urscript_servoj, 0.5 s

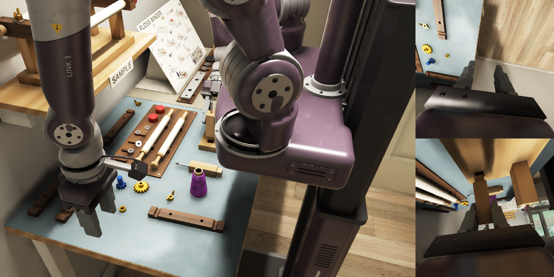R joints 45 59 34 110 -114 -37 -26, 224 -177 97, 1 76 -65, -100 3 1, 31. L joints 27 21 30 120 0 9 -28, 310 318 199, 0 0 -100, 0 100 0, 45. Torso joints 828. Base. Camera 24 639 700, 19 -76 -63, -97 -26 1
servoj([0.7767, 1.0211, 0.5889, 1.9143, -1.9827, -0.6465, -0.4533]) # right
rq_move(170) # right
servoj([0.4796, 0.3746, 0.5197, 2.0932, 0.0047, 0.1511, -0.4815]) # left
rq_move(132) # left
set_torso([0.828])
set_base([0.000, 0.000, 0.0000])

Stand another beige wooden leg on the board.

servoj([0.7866, 1.0674, 0.5778, 1.8809, -2.0096, -0.6575, -0.4355]) # right
rq_move(254) # right
set_base([0.000, 0.000, 0.0001])
